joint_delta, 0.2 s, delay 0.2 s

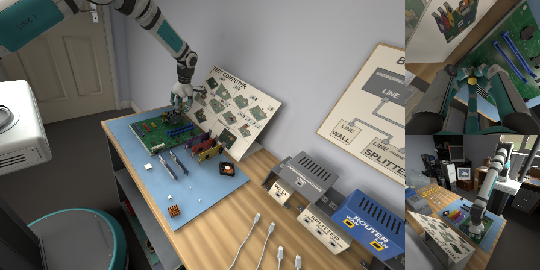R joints -8 51 78 0 51 -163, 695 89 76, 0 0 -100, -99 15 0, 20, tips 0 -18 147, 18 -6 147, 11 15 147, -10 15 147, -18 -6 147. Torso joints 672. Base. Camera 206 -556 581, 57 54 -62, 77 -62 17

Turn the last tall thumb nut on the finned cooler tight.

R500501498500501698481t500503499i495502500m499497499r501498499l507502500 B500500500
